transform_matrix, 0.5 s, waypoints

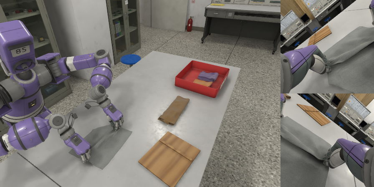R 598 -93 816, 2 0 -100, 100 -3 2, 0, tips 15 38 125, 23 51 126, 4 49 125, -12 47 122. L 604 120 816, 1 0 -100, -100 3 -1, 0, tips 15 -38 125, 21 -52 126, 4 -49 126, -13 -47 122. Base. Camera 1104 -385 1543, -44 68 -59, 85 52 -4
right matrix: 0.026 1.000 0.017 0.598 1.000 -0.026 -0.001 -0.093 0.000 0.017 -1.000 0.816; gripper: 0.000; thumb: 0.015 0.038 0.125; index: 0.023 0.051 0.126; middle: 0.004 0.049 0.125; ring: -0.012 0.047 0.122
left matrix: -0.031 -0.999 0.011 0.604 -1.000 0.031 -0.001 0.120 0.000 -0.011 -1.000 0.816; gripper: 0.000; thumb: 0.015 -0.038 0.125; index: 0.021 -0.052 0.126; middle: 0.004 -0.049 0.126; ring: -0.013 -0.047 0.122
base: 0.000 0.000 0.000

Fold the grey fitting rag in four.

right matrix: 0.027 1.000 0.014 0.598 1.000 -0.027 -0.002 -0.094 -0.001 0.014 -1.000 0.814; thumb: 0.018 0.065 0.112; index: 0.019 0.033 0.118; middle: 0.005 0.041 0.121
left matrix: -0.030 -1.000 0.009 0.605 -1.000 0.030 0.000 0.121 0.000 -0.009 -1.000 0.814; thumb: 0.018 -0.069 0.112; index: 0.019 -0.036 0.119; middle: 0.005 -0.039 0.121; ring: -0.013 -0.048 0.122
